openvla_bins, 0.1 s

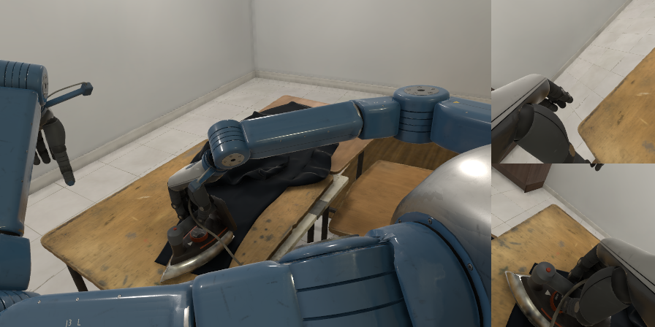R -135 147 918, 6 86 51, -82 -24 51, 18, tips 22 46 177, 31 85 179, 5 85 178, -17 86 172, -39 80 155. L -469 7 878, 7 86 51, 64 35 -69, 136, tips 21 15 175, 30 -148 177, 6 -149 178, -18 -150 173, -40 -147 146. Camera 778, -7 -86 -51

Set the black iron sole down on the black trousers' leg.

128 128 128 128 128 128 3 128 128 128 128 128 128 128 128 128 128 128 128 128 128 128 128 128 129 128 128 128 255 128 128 128 128 128 128 128 128 128 128 128 128 128 128 128
